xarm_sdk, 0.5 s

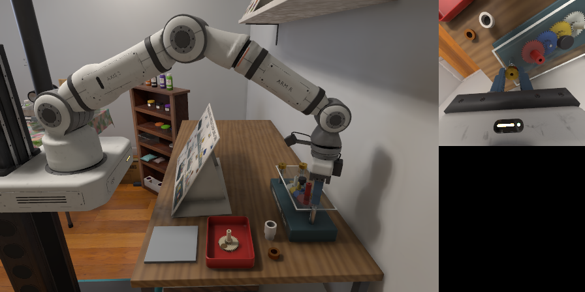R 740 -138 936, 0 1 -100, 45 90 1, 26. Base. Camera 459 -706 1324, 4 92 -39, 100 -4 1
arm.set_servo_cartesian([739.9, -137.8, 935.5, 179.7, -0.3, 153.5])
arm.set_gripper_position(203)
base.move(0.0, 0.0, 0.0)

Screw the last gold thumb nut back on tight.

arm.set_servo_cartesian([740.5, -137.7, 922.2, 179.7, -0.3, 153.5])
arm.set_gripper_position(3)
